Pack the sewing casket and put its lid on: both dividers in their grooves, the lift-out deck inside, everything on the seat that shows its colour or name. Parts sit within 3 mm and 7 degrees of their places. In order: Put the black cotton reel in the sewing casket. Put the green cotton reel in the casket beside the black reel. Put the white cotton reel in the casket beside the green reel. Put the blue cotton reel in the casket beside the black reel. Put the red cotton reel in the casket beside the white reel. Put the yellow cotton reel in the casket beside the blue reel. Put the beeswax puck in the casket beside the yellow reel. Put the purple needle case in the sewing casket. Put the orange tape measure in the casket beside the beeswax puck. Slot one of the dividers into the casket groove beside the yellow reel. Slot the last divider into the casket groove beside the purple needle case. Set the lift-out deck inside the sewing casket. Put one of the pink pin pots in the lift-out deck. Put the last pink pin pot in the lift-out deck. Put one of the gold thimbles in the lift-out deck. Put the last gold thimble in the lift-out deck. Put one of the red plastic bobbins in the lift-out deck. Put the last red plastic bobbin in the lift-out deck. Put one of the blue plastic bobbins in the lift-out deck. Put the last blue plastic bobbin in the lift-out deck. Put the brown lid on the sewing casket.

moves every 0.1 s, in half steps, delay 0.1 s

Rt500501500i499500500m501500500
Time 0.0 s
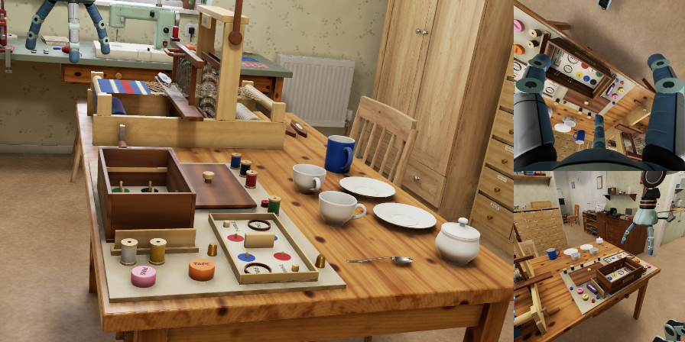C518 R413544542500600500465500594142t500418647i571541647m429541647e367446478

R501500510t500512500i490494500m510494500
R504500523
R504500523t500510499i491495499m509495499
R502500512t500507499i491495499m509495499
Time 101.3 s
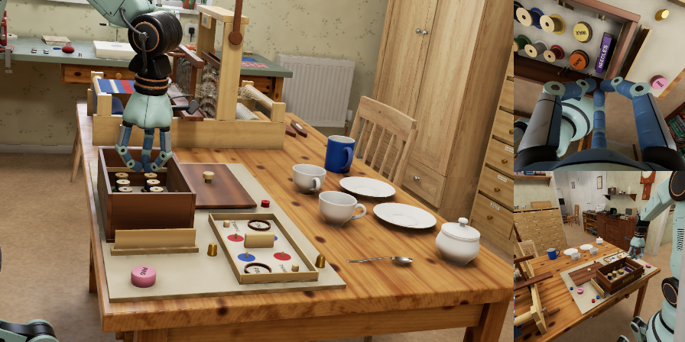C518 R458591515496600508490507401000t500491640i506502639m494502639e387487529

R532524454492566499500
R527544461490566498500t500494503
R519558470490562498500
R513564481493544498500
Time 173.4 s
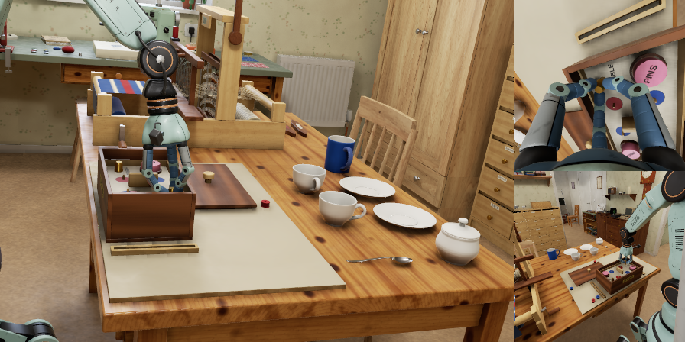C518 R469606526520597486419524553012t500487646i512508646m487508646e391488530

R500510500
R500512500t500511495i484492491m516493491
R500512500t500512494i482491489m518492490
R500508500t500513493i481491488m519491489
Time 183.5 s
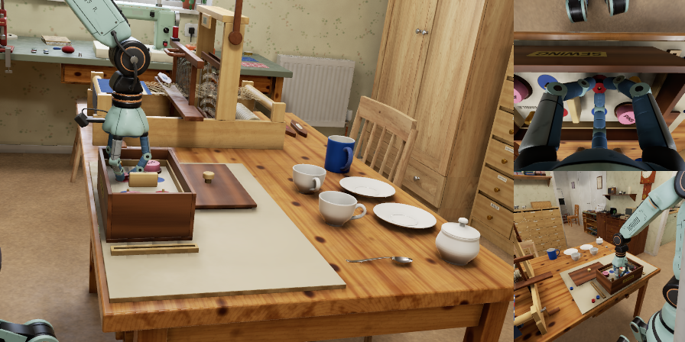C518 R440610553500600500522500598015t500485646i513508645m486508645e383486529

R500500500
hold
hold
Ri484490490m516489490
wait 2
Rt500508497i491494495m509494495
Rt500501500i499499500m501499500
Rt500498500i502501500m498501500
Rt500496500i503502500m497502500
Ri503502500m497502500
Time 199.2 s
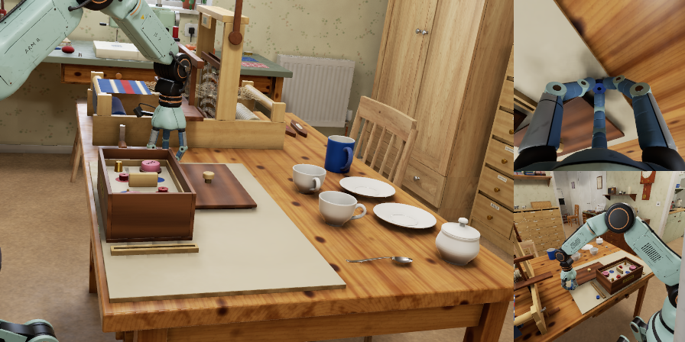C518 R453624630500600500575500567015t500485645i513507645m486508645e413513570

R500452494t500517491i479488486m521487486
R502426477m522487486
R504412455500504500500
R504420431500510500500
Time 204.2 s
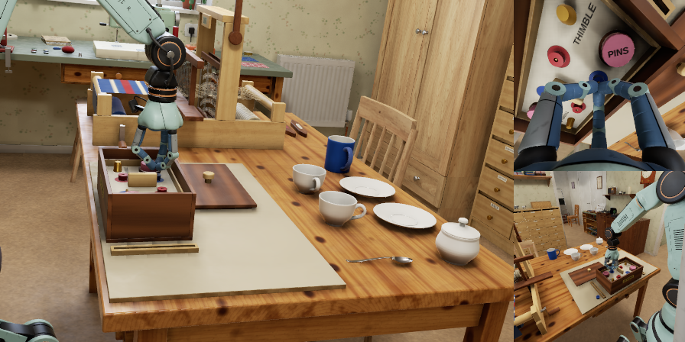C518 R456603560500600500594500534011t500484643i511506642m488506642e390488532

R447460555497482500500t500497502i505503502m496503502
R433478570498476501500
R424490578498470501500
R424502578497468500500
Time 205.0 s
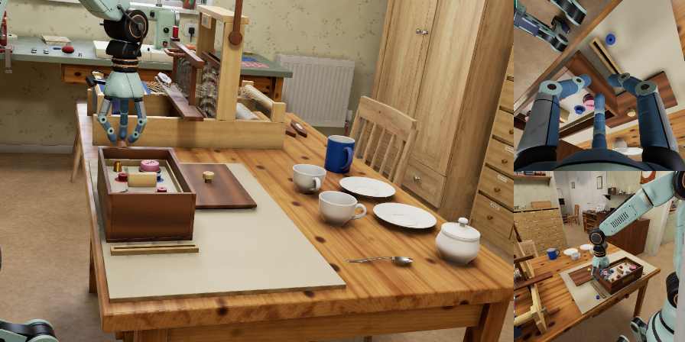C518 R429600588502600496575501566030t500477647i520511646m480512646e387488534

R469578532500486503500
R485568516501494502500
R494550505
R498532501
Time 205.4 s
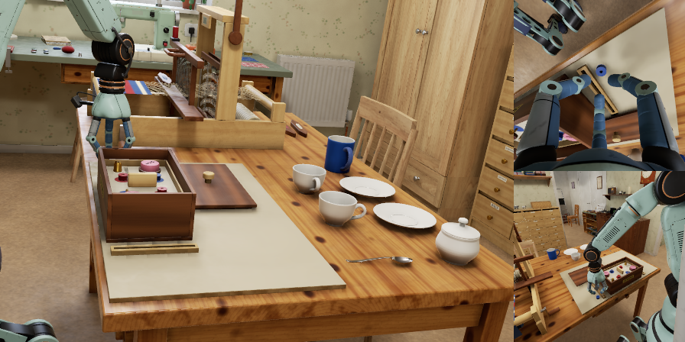C518 R423615594502600495568502573030t500477647i520511646m480512646e393491544

R500518500
R500508500
R500504500
hold
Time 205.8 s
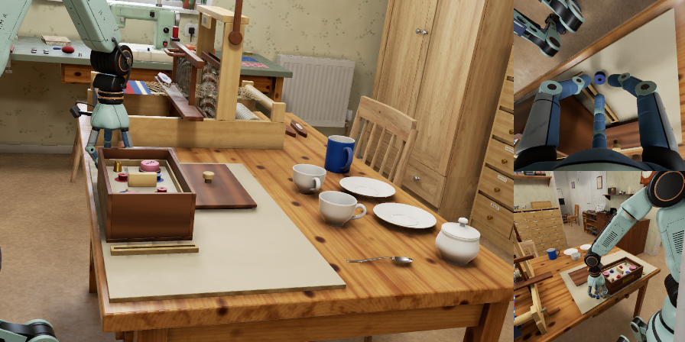C518 R423619594502600495568502573030t500477647i520511646m480512646e394492545

hold
hold
R500506500
R500512500501500502500
R500516500
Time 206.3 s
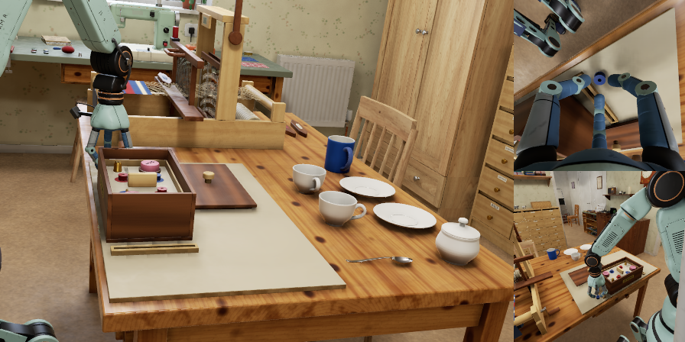C518 R423620594502600496568502573030t500477647i520511646m480512646e395492546

R499518498
R500516500
R500512500t500506500i496498500m504498500
hold
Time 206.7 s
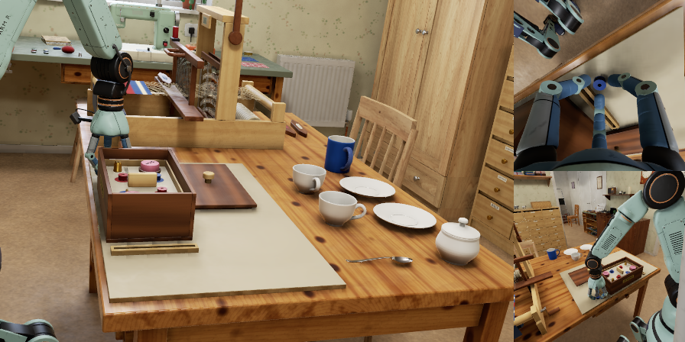C518 R423623594501600496568502573030t500477647i520511646m480512646e396494548

R500504500t500506500i496498500m504498500
R500502500i496498500m504497500
Rt500506497i493496497m507496497
Rt500513493i484491491m516491491
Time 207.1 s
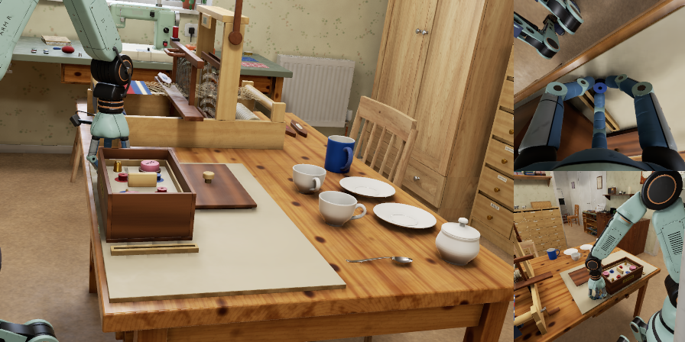C518 R423624594501600496568502573019t500484647i516509647m484509647e397494548

Rt500516492i481489488m519489488
Rt500514494i483490490m517490490
Rt500514493i482489489m518490489
R500496500t500513494m517490490
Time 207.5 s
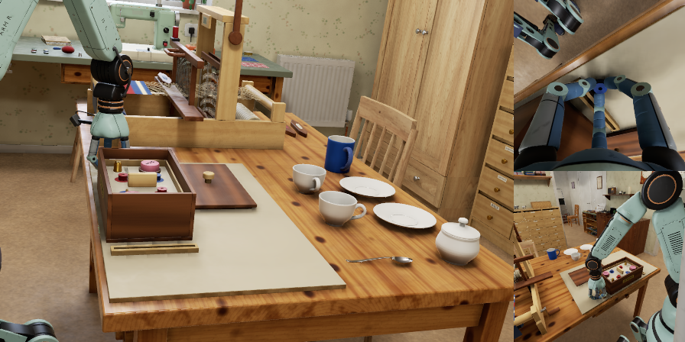C518 R423624594501600496568502573015t500486646i514508646m486508645e396494548

R500478500t500512494i484490491m516491491
R500456497
R502430490t500511494i486491492m515493492
R505412485500498500500i486492492m514493492
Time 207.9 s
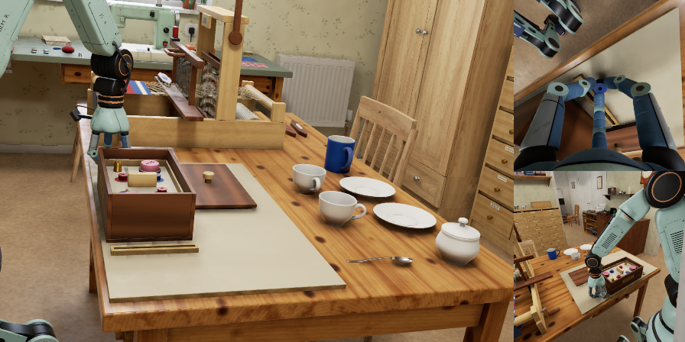C518 R423617594501600496568502573015t500486646i514508646m486508645e392491542

R511408472500492500500t500510495i487492493m514493493
R516414457498488501500
R525428440498488501500
R530446427500486500500
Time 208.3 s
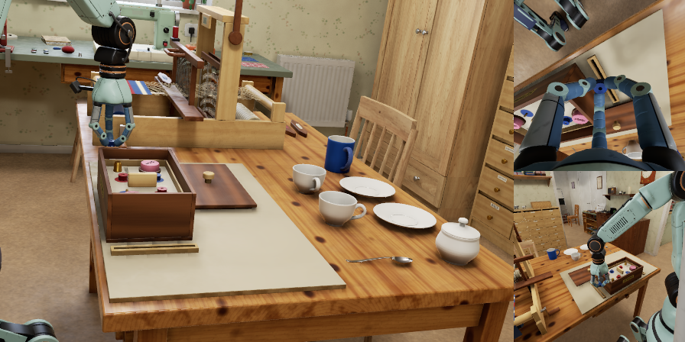C518 R426598586501600497564502577015t500486646i514508646m486508646e383486528

R534466416500486500500
R537484411497484500500
R537498408497484500500
R539508407499484498500
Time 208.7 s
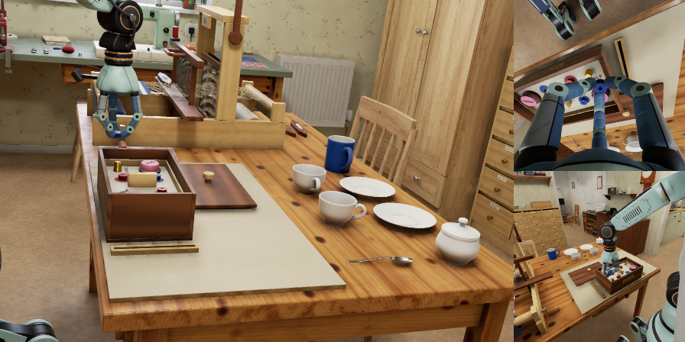C518 R433592568501600497555502584015t500486646i514508646m486508646e374485522

R537514405499484498500
R537516405499486498500m514493493
R536520406497486500500
R535526412497488500500
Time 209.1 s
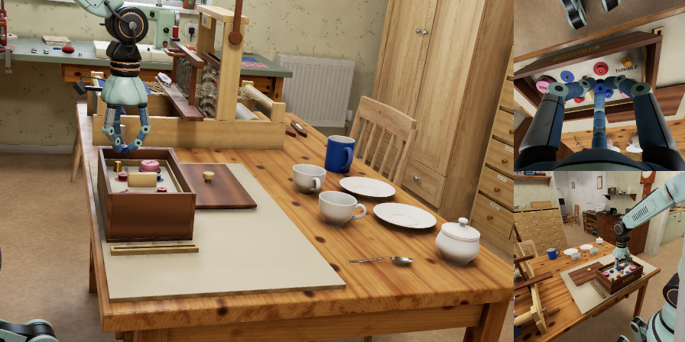C518 R441594548502600498545501589015t500486646i514508646m486508646e371484525

R528536429499490498500
R521542451499494498500
R512538471
R505528488
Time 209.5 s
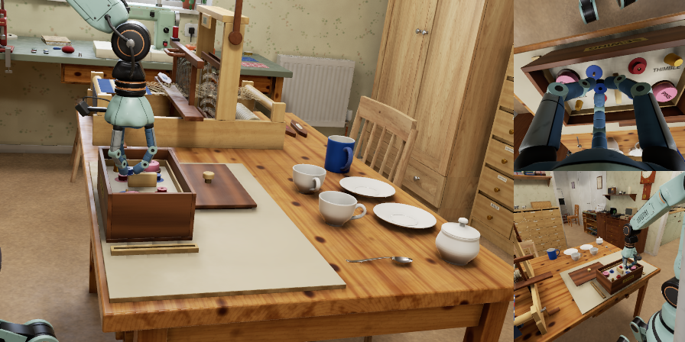C518 R446602534502600498539501592015t500486646i514508646m486508646e377485528

R500518497
R500508500
hold
hold
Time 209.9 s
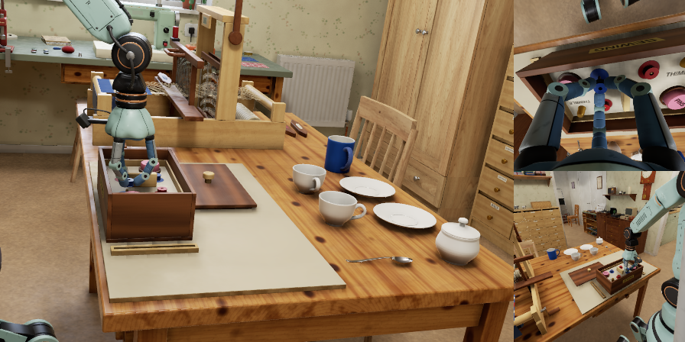C518 R446605534502600498539501592015t500486646i514508646m486508646e379485529

hold
R499502498500498500500
R496506495500496500500
R496510495498496501500
R497510497
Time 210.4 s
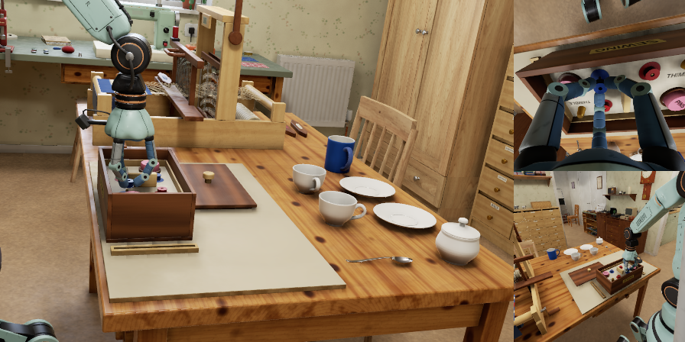C518 R446606533502600497538502593015t500486646i514508646m486508646e380486529

R498510501
R498510501t500509496m514494493
R500512500
R502512499
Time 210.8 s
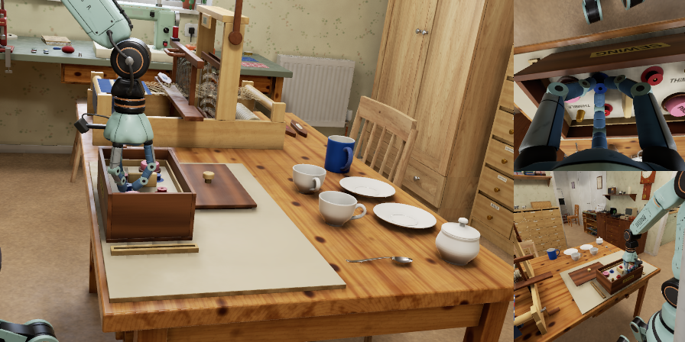C518 R445608533502600497537502593015t500486646i514508646m486508646e381486529

R500508500
hold
R500502500i487493493m513494493
Rt500509496
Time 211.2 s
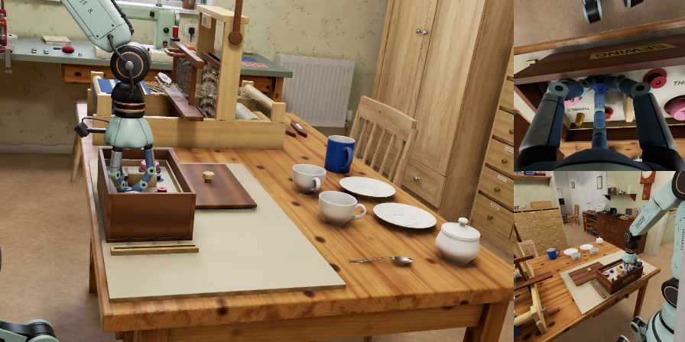C518 R445609533502600497537502593015t500486646i514508646m486509646e382486529

hold
Rt500506497i492496496m508496496
R500500500501498502500t500501499i498499499m502499499
R500500500500496503500t500498500i501501500m499501500
R500502500501494504500t500496500i503501500m497502500
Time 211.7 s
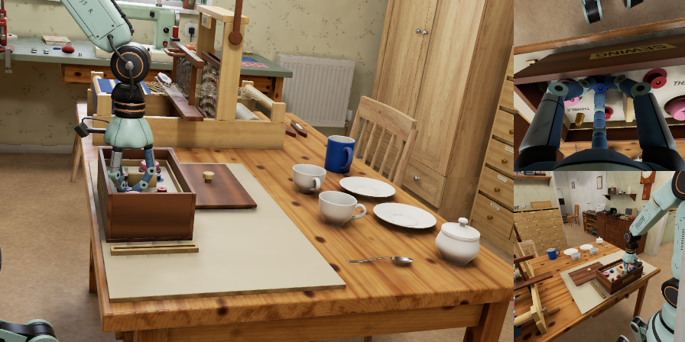C518 R445609533501600497536502593017t500485646i515509646m485509646e383486529

R501502502501494504500t500496500i504502500m496502500
R503500500m497502500
hold
Rm500501500
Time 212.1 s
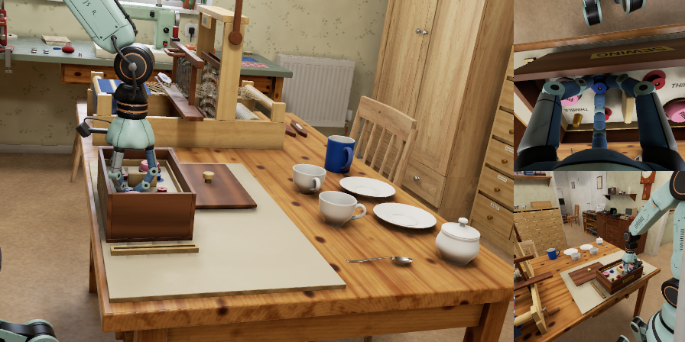C518 R446609533499600498533503594025t500481646i519511646m482511646e384486529

Rt500498500i499500500
Ri499500500
Rm500499500
R500498500t500499500i501500500
R500492500m499500500
R500482500m499500501
R500468503i501500501
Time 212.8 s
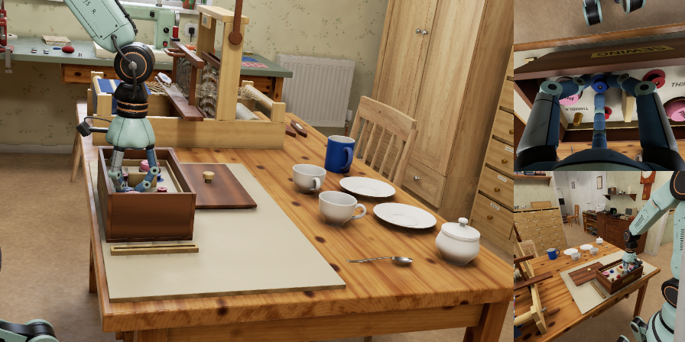C518 R446608533499600498533503594027t500478646i519511646m481511646e382486529

R506458510t500495501i504502501m496502501
R517450530
R533452554t500496500m497502500
R546468576
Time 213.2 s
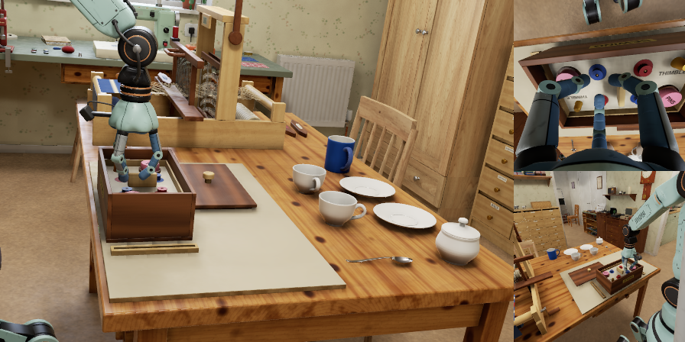C518 R448599538499600498533503594035t500474647i522513647m478513647e380485528

R555488590501498502500
R559500594503498500500
R560506596
R559508597503498497500
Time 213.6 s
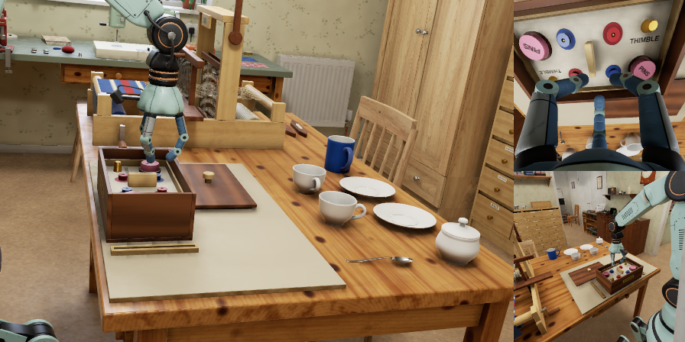C518 R460596556499600498532503595037t500473646i523513647m477513647e393489533

R560510598
R560512596
R559516594503498497500
R558528593
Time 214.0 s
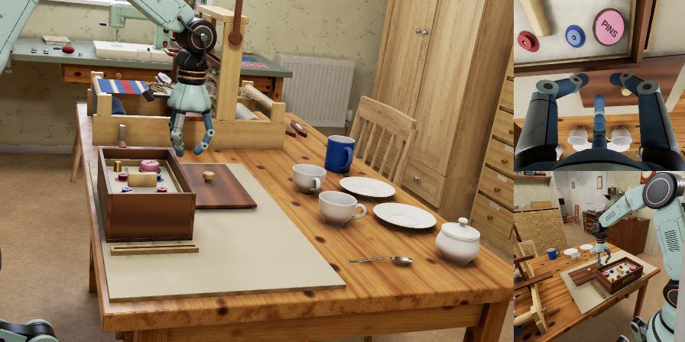C518 R473598577499600498532502595037t500473646i523513647m477513647e408497543

R552540582
R538552560
R523554536
R511544517
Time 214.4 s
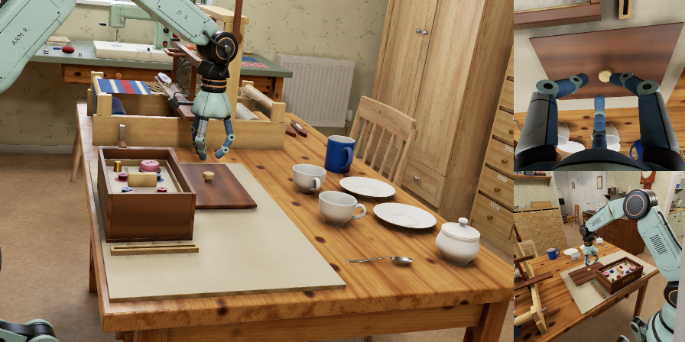C518 R483607593500600499531501595037t500473646i523513647m477513647e418507552

R505530506
R501516502
R500508500
hold
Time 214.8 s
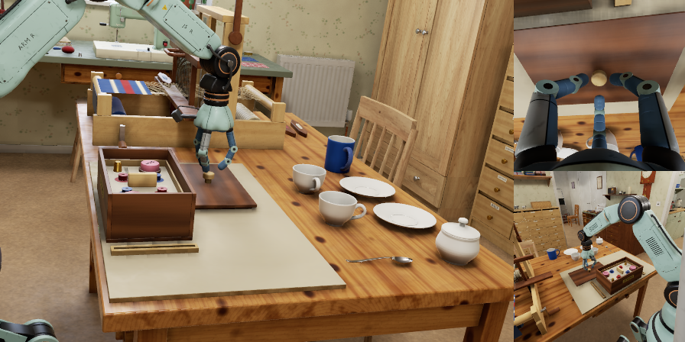C518 R484613594500600499531501595037t500473646i523513647m477513647e420508553

hold
hold
R500510497503500500500
R499518496
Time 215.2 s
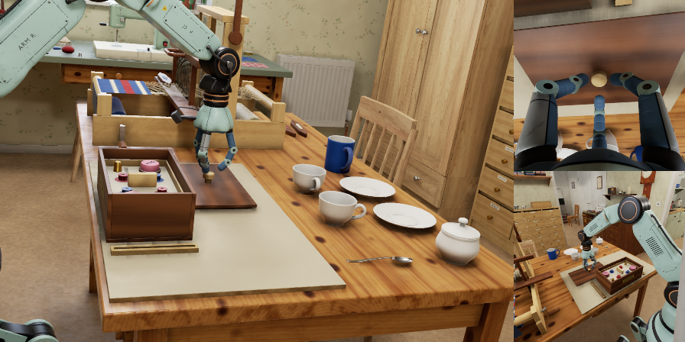C518 R484614594500600500531500595037t500473646i523513647m477513647e420508553

R499526498
R498528501
R500524500
R500518500t500505501i495497500m505497500
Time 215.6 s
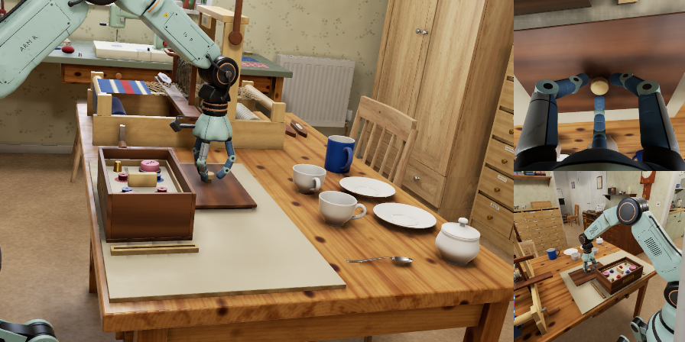C518 R484619594500600500531499595037t500473646i523513647m477513647e422510553

R500512500t500510501
Rt500505500i495497500m505497500
R500502500t500505499i495497499m505497499
Rt500507497i491495496m508495496
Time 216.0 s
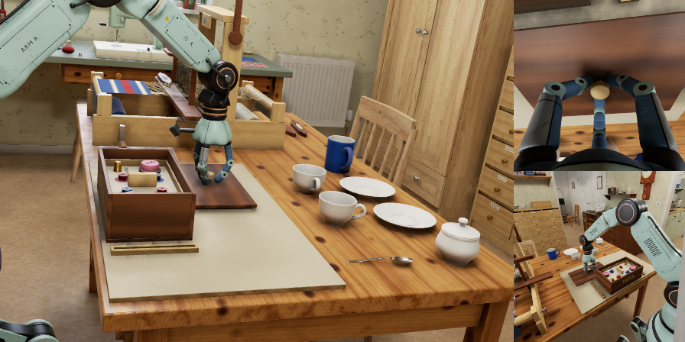C518 R484621594500600500531499595024t500480647i518510647m483510647e422511554

Rt500513495i484491492m514492493
Rt500515492i481489489m518490489
Rt500514493i482490490m517490490
Rt500512494i484490491m516490491
hold
Rt500512494m517490490
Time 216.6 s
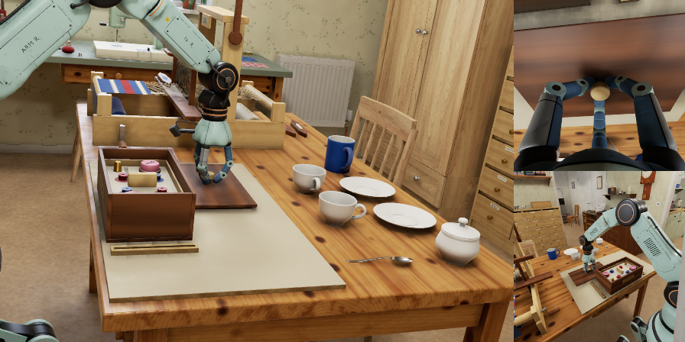C518 R484621594500600500531500595019t500483646i515509646m485509646e423511554

Ri483490490
hold
hold
R500496500
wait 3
R500476500
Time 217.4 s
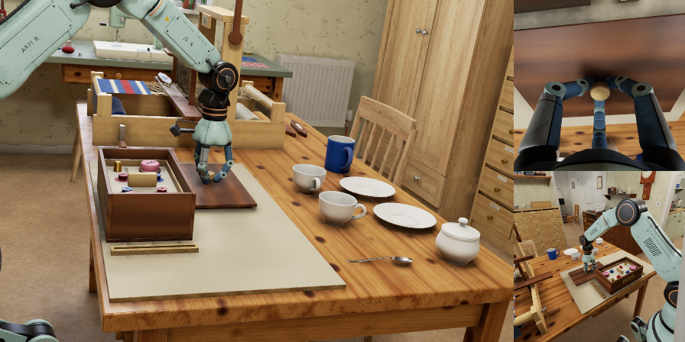C518 R484621594500600500531499595019t500483646i515509646m485509646e422511554

R500450500
R499420498
R496400495
R490392485
